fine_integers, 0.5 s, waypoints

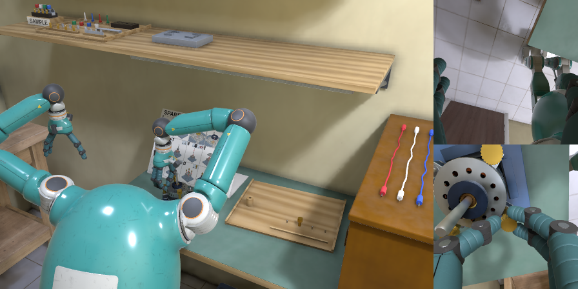R 366 -25 979, -3 1 -100, -89 45 4, 8, tips 0 -13 145, 12 10 146, -12 15 147. L 320 341 1095, 0 0 -100, 0 -100 0, 126, tips 0 75 145, 12 -74 147, -12 -74 147. Camera -834 -500 1815, 86 20 -46, 22 -98 0
36650,-2514,97910,16302,-26579,-444,779,0,-1283,14477,1151,955,14586,-1152,1458,14669,31953,34078,109496,-31410,-3,1,12610,0,7514,14545,1152,-7404,14655,-1151,-7405,14655

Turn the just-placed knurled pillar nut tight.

36760,-2032,98040,25965,-16988,-166,2881,0,-2286,14493,1152,2458,14579,-1152,2163,14626,31960,34148,109468,-31416,4,1,12610,0,7514,14544,1151,-7404,14655,-1151,-7405,14655
